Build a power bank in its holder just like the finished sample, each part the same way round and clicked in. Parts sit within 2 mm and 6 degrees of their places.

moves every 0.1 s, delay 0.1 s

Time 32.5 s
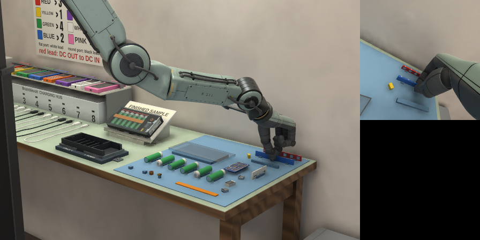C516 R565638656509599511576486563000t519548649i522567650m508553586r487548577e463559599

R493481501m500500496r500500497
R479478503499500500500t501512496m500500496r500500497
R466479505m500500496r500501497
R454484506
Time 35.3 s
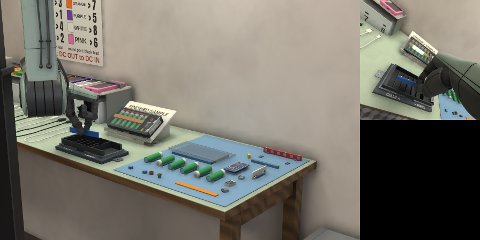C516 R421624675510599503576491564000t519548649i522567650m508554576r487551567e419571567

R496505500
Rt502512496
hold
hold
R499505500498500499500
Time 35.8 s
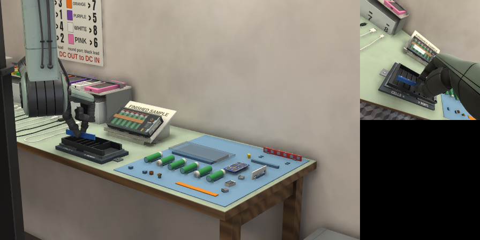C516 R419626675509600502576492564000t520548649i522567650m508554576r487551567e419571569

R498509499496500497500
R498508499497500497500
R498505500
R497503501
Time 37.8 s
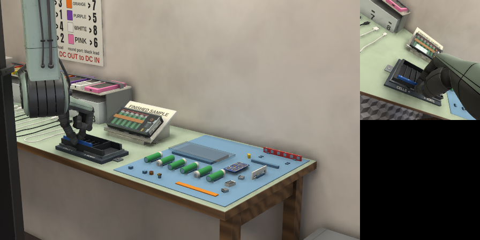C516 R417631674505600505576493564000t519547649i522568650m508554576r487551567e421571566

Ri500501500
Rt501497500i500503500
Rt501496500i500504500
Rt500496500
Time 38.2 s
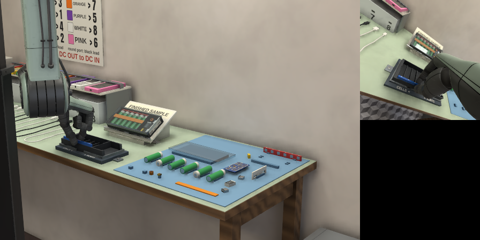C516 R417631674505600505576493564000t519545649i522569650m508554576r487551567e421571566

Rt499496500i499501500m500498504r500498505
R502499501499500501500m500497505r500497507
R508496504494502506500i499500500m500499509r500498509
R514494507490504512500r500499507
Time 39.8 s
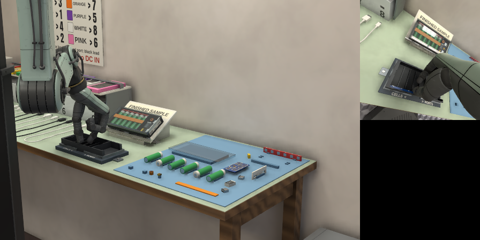C516 R423633677482597486579523557004t519540649i521573650m508552590r487548579e416572578

R500511499t501500500
R500512498500501500500
Rt503501500
hold
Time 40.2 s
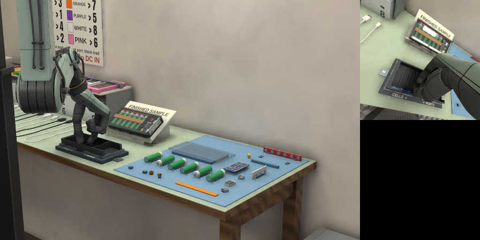C516 R423633678481597487579523557005t517538649i521573650m508552590r487548579e416572579

Rt504502500
R499509497
R499502497t503503500i500498500
R500493498500500498500t503507499i501494499m500500497r500501498
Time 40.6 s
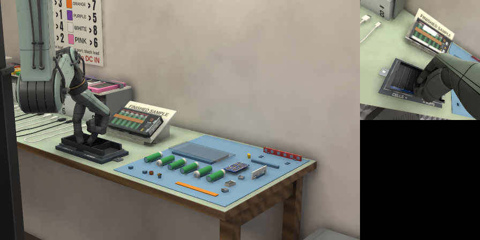C516 R423633677480597486579524557004t518539648i521573650m508552590r487548579e416572579

R507482499501500498500t502511497i502490497m500499496r500500496
R518475498502500498500t500498501i500502501m500500501r500500501
R537482495502499497500
R554491494503499496500
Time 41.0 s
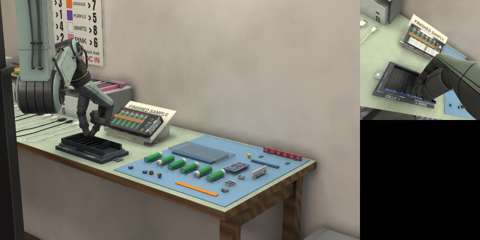C516 R429626677483598488579521557000t520544648i522569650m508552588r487548578e415572577

R562496494504500495500
R563498493504500495500
R562499493504499495500
R563499493504499494500
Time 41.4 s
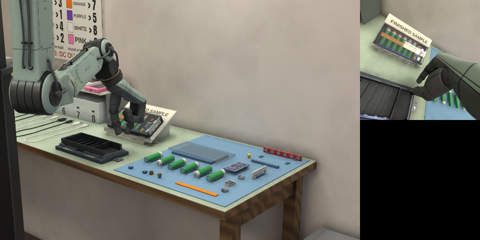C516 R456624674488599493579514559003t520540649i522573651m508552590r487548580e413572575

R563499493504499494500
R563500493504500494500
R564500494504500494500
R563500493504499494500
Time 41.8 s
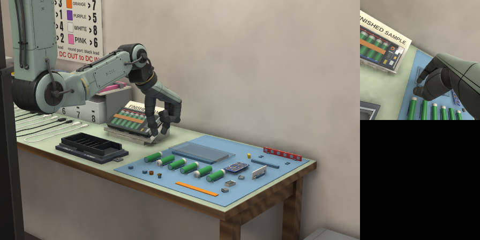C516 R484624671495600499579505561003t520540649i522573651m508552590r487548580e414572580

R563499493505499494500
R563499493505500494500
R564500493504500494500
R564500493504500495500
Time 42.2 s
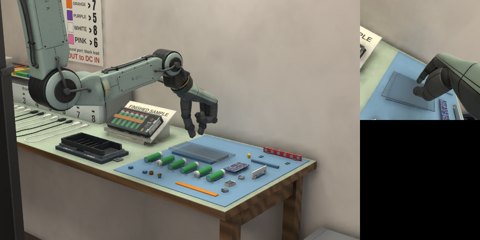C516 R511624668502600506578495562003t520540649i522573651m508552590r487548580e422572587

R564500494504499495500
R564500494504499494500
R563501493504500495500
R562501493504500495500
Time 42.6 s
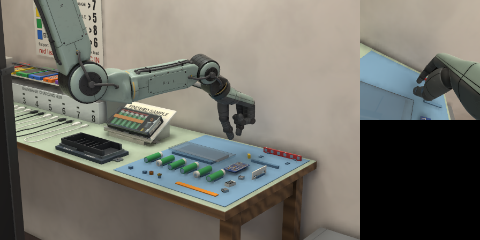C516 R540624666508599511577486562003t520540649i522573651m508552590r487548580e437569594

R560501493504499495500
R556502494504499495500
R549503495504500496500
R541504496503500496500
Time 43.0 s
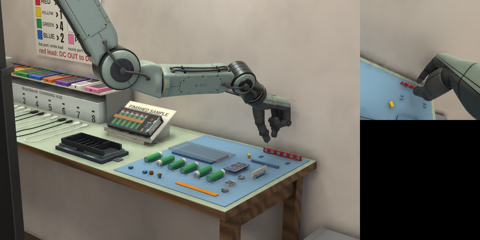C516 R565625663513598517575479563003t520540649i522573651m508552590r487548580e457562599

R527507497
R512510499
R504508500
hold
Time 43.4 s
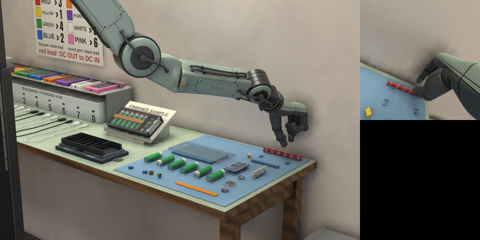C516 R575629662516597519574476562003t520540649i522573651m508552590r487548580e469555601

hold
R494508503
R490516506
R492518506501501499500
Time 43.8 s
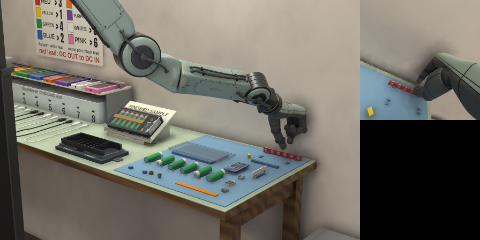C516 R573631663516597519574475562003t520540649i522573651m508552590r487548580e469555601

R496514504
R498511501500500500500
R500507500
R501503500
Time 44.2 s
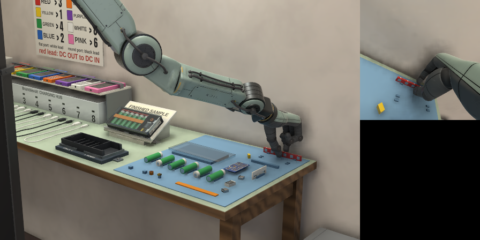C516 R572637664517597520575474561003t520540649i522573651m508552590r487548580e470554603

hold
Rt499500500
hold
Rt499503500i500497500
Rt499505500i500494500
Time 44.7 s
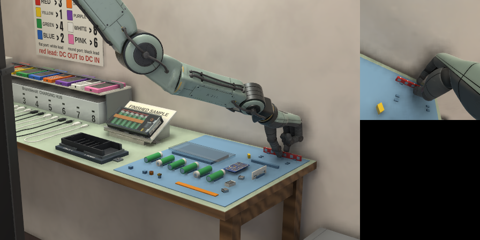C516 R572637664517597520575474561002t520541649i522573651m508552590r487548580e471553603

Rt499505500i500493500
Rt500505500i501493500
R499500500t500501499
R499493500t500505498i501493497m500500499r500500499
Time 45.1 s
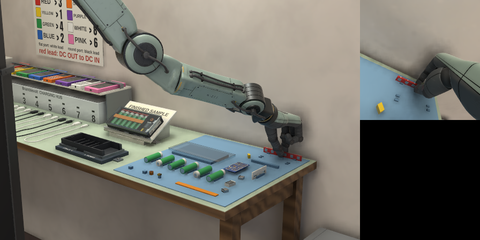C516 R572637664517597520575474561000t519545649i522567651m508552590r487548580e471553603

R498485500t501510496i502489495m500499496r500500496
R491480499t502514495i502488495
R481480497i502489496m500500496r500500496
R475482497m500500496r500500497
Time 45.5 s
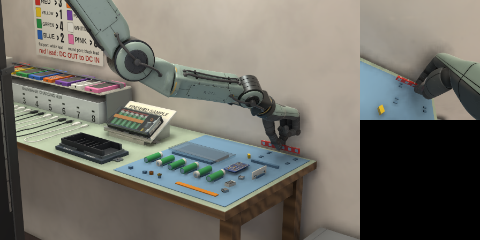C516 R569631664517597520575475562000t519547648i522565650m508552586r487548576e465557601

R467487497499500500500i502488496m500500496r500500497
R460491496m500500496r500501497
R454493497
R445494498m500500496r500501497
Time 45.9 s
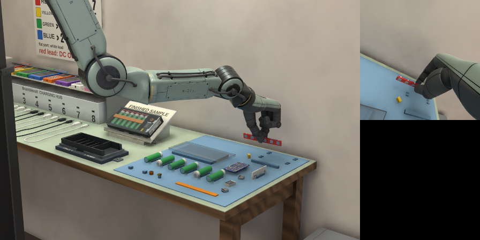C516 R554625662517597519575475562000t519547648i522565650m508552581r487549572e449566596

R436496500499499501500
R433498501m500501497r500501497
R434500503499500500500
R435501506499500500500
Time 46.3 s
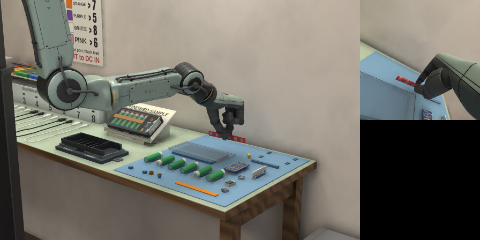C516 R526624662517597517575475562000t519547648i522565650m508553577r487550569e426571587

R435501508m500501499r500501499
R435501509499499501500
R437500510
R443500511
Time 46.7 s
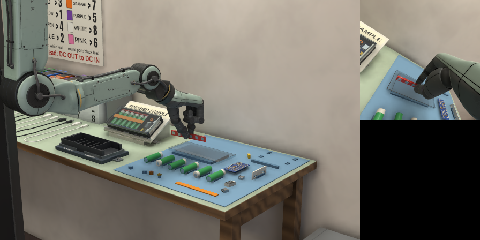C516 R498624665518597516574476562000t519547648i522565650m508554576r487551568e409572575

R448501511500500501500
R451502512499500501500
R454501513
R455501512
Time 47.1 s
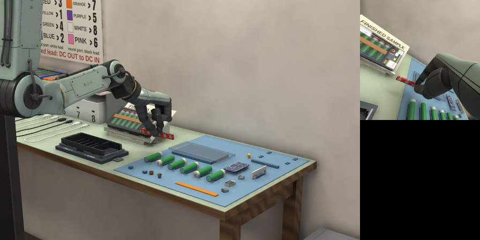C516 R476624670518597514575477562000t519547648i522565650m508554576r487551568e405570564

R455501513500499501500
R456501513499499501500
R456501514
R455502515
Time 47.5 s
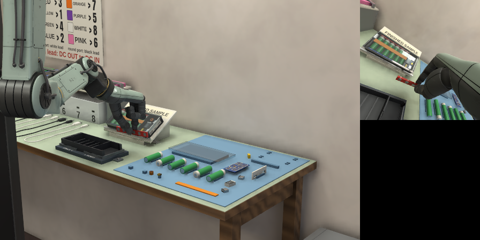C516 R456623675518597514575477563000t519547648i522565650m508554576r487551568e411570560

R454502517499499501500
R453501517
R457500516
R464501514499500501500
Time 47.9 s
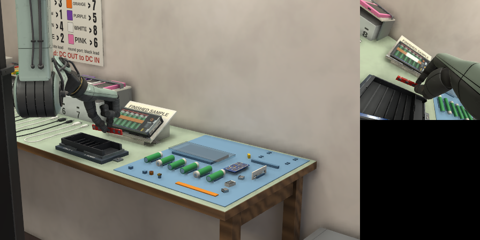C516 R437624682519597514574477563000t519547648i522565650m508554576r487551568e417571565

R477505509
R489507505t503512496
hold
R499501500
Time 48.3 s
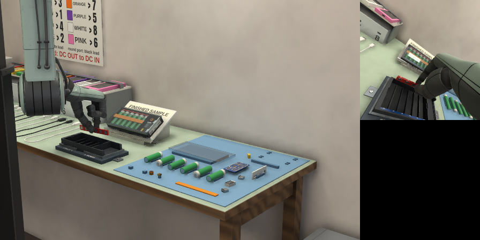C516 R428626686518597513575478563000t520547648i522565650m508554576r487551568e418572572

hold
hold
R500505501498500498500
R499509502496500496500
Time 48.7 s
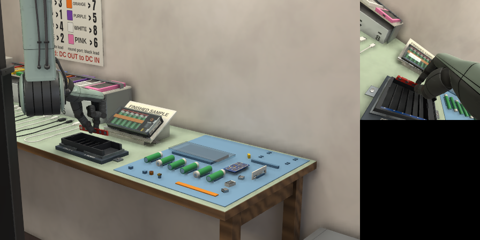C516 R428626686518598513574478563000t520547648i522565650m508554576r487551568e418572572

R499509501
R499505501
R498502502
R497501503
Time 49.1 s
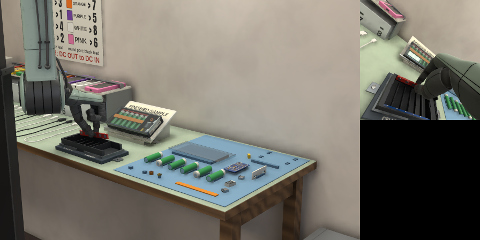C516 R428629686521597509574478564000t520547648i522565650m508554576r487551568e417572575

R499502501502500502500
R501504501504500504500
R502504501504500506500
R503504501504499505500
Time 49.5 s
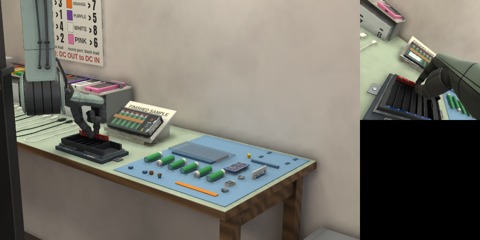C516 R428630687518598513575478563000t519547648i522565650m508554576r487551568e417572574

R503502502503499503500
R502502502
hold
hold
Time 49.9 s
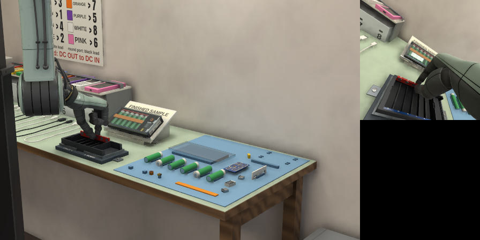C516 R429631687513598516575480563000t519547648i522565650m508554576r487551568e417572572

hold
Rt502506498i501494498
Rt499500500i500499500
Rt500499500i500501500
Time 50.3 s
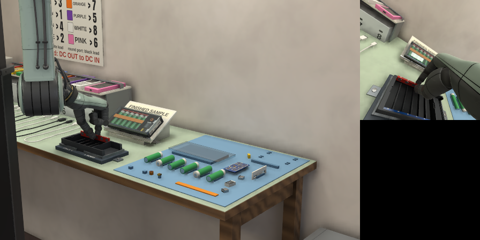C516 R429631687514598516575479563000t519546648i522565650m508554576r487551568e417572572

hold
Rt501500500i500501500
Rt501499500i500501500
Rt501495500i500505500m500500501r500500501
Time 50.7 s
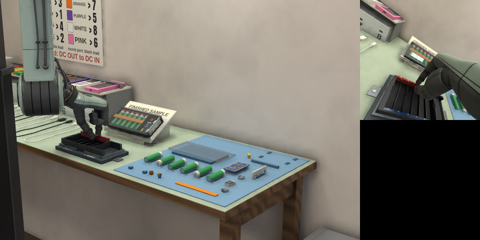C516 R429631687514598516575479563000t519545648i522567651m508554576r487551568e417572572

Rt500493500i499506499m500501504r500498505
Rt500496500m500498508r500499506
Rm500499505r500499506
R498499500500502499500t500501500m500497506r500499506
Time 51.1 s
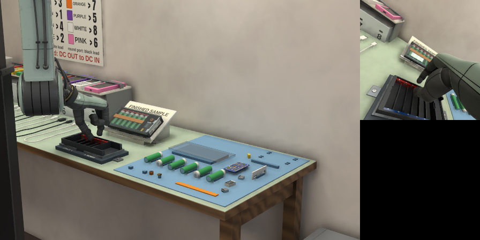C516 R429631687514598516575479563005t519539648i521573650m508553582r487550573e417572572

R493497499500504499500m500498505r500499505
R489497496499504498500m500499504r500499504
R489498493498505497500m500501502
R492500494m500501502
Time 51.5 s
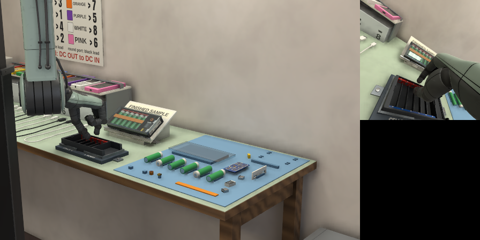C516 R426630686517597514578478559003t519540648i521573650m508551587r487549579e418572573

hold
R500500499500501500500m499501502
hold
hold
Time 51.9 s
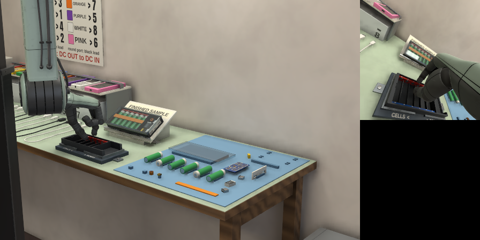C516 R425630685519597513579477557004t519540648i521573650m508552590r487548579e418572574

R500503500
R500507500
R500508500
R500507500
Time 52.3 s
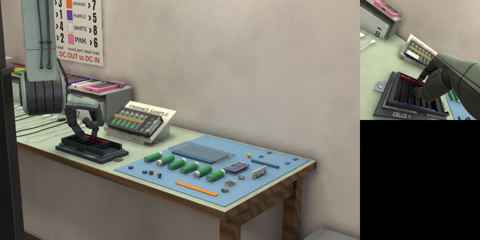C516 R424632685518597513579477557003t519540648i521573650m507552590r487548579e418572575

R500510500i500501501
R500514500
R500515500
Rt501502500i500499500m500500499
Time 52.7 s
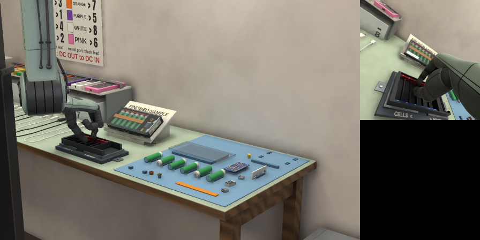C516 R424633685519597515579475556002t519541648i521572650m507553590r487548579e417572575

Rt501506499i501494498m501500496r500500497
Rt501508498i501492497r500500496
R501513500497499502500t501505499i501494499m500500496
R500508500t500493502i500503502m500500502r500500503
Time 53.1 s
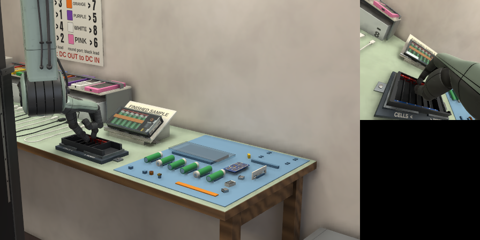C516 R425633685520597516579475556000t520547647i522570649m508553586r487549576e418572575

R500503499i499504502
R500503500497500502500i499504501
Ri499504501m500500502
R501503500
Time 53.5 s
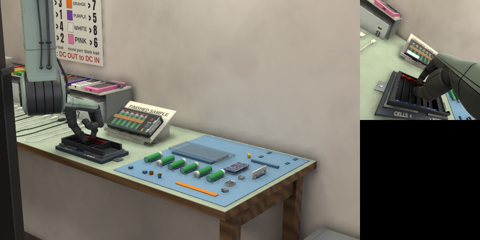C516 R424633685518597513579477557003t520540649i521571650m508553589r487548580e418572575

hold
R500500501500500500500
Ri499505501
hold
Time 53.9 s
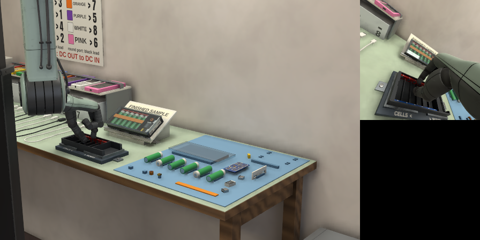C516 R424633685518597514579477557004t520539649i521572650m508552590r487549580e417572575

hold
hold
R503496501496500505500
R505491501492500510500i499505501
R505488502491500512500
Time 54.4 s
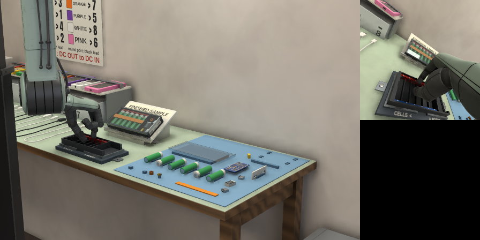C516 R424632685515598511580481557004t520539649i521573650m508553590r487549580e417572575

R503488502492500511500
R501492501495500507500i501498500
Ri501497499
hold
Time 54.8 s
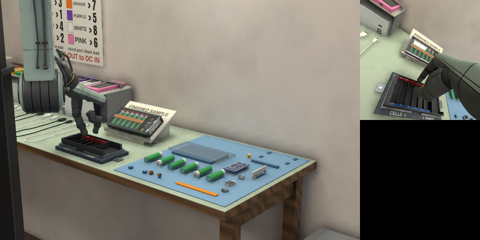C516 R425628685500600500581500558006t520539649i521576651m508553590r487549580e416572578

hold
hold
Rt500495501i499507502
Rt499479503i498524503
Rt500466502i499530502
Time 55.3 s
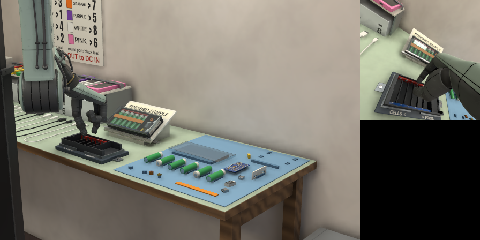C516 R425628685500600500581500558006t520538649i521575651m508553590r487549580e416572579

Rt500457497i499534498
Rt501469496i500527496
Ri500519496
Rt500493498
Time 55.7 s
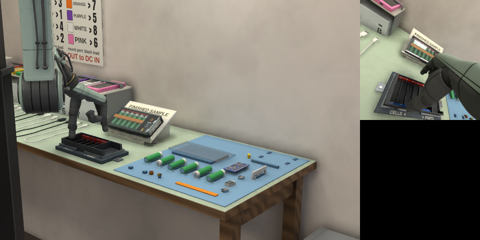C516 R425628685500600500581500558072t520494649i519616651m508553590r487549580e416572579

hold
hold
R503499498500498500500t500506501i500499500
R507498495500496500500t500509501i500495501
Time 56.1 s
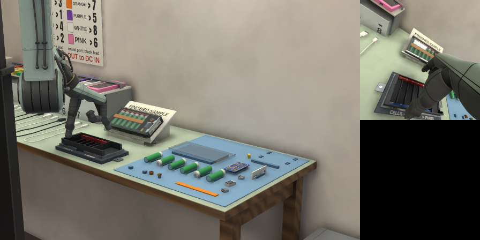C516 R425628685500600500581500558082t520487647i520623649m508553590r487549580e416572579

R513499489499492501500t500511501i500493501
R518500485499488501500t500511500i500494499
R524501481499485501500t499511500i499496498
R527501480500483501500t500511500
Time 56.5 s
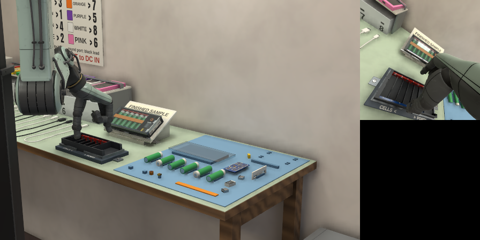C516 R430627681499600498574502568063t520500649i520612652m508553590r487549580e416572572

R526502481500483500500t500509497i500496499
R524502483499484500500t500510491i500493500
R523501484499484500500t501511484i500490496
R523501485499484500500i500490490
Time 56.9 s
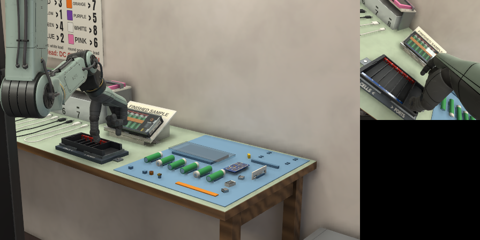C516 R442628672498600497554504584046t520514645i519606650m508553590r487549580e411570562

R522501486499484500500t502506490i502490485
R522502487499484500500t501506495i502491486
R522502488499483500500t501509497i502491491
R522501490499482499500t500509499i501491497
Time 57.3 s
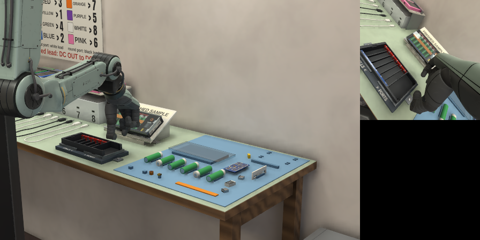C516 R451628666498600495532505595028t522524630i521590634m508553590r487549580e405570563

R522501490498481499500i501491499
R523502490498479500500i501495500
R525501491498476500500t501500500i501495500
R526501493497473499500
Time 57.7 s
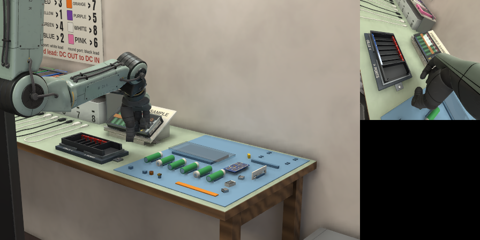C516 R461629661500600494503506600014t522533629i523580631m508553590r487549580e406571572

R526501496497471499500t500501500i500497500
R524501498497470499500t500503500
R521501502497471499500t500500499i500499499
R518502504497474499500t500502499i501497499m500500498r500500499
